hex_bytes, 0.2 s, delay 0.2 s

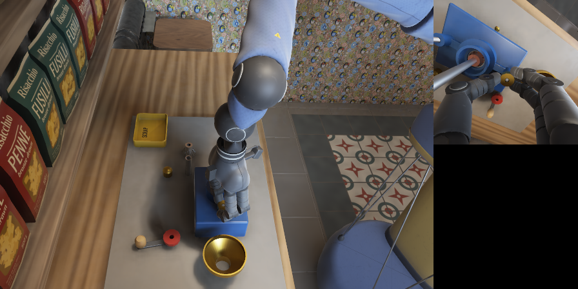R 64 712 492, 0 100 0, 50 0 -87, 15, tips 0 -20 175, 15 17 177, -15 18 177. Camera 843, 5 72 69, 100 -7 0

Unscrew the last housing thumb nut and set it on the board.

7ED8028018097F3347FFF8007CE83080082C82580082581E
